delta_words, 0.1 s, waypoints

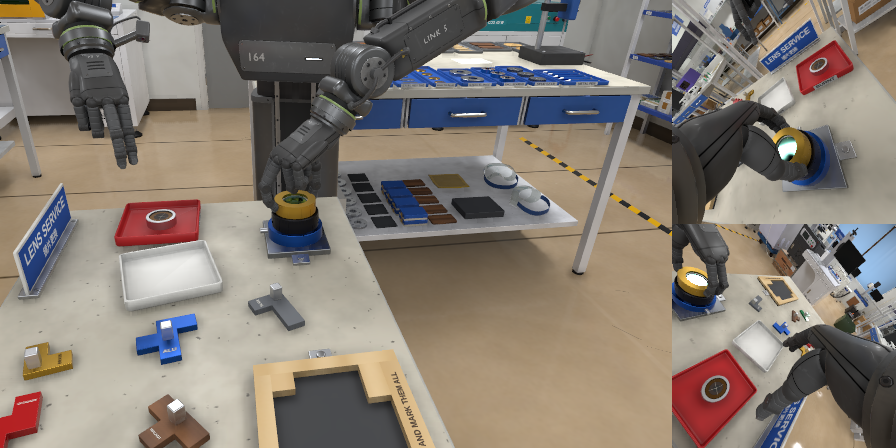R -278 237 643, 1 100 0, 48 0 -88, 81, tips 12 -10 103, 20 88 105, 5 90 106, -8 34 56, -18 33 50. L -51 314 661, -1 100 1, 84 1 54, 51, tips 15 -7 105, 21 -69 105, 7 -71 105, -8 -36 47, -18 -35 43. Base. Camera 381, 2 47 88, 100 -3 0

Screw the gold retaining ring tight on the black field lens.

R near 1 tipaway 0t500500500i500501500m500500500r500500499l500500499 L right 2 down 1 near 2 cw 1 tipright 1 close 13t499500500i499500500m499500500r500501500l500500500 B500500500
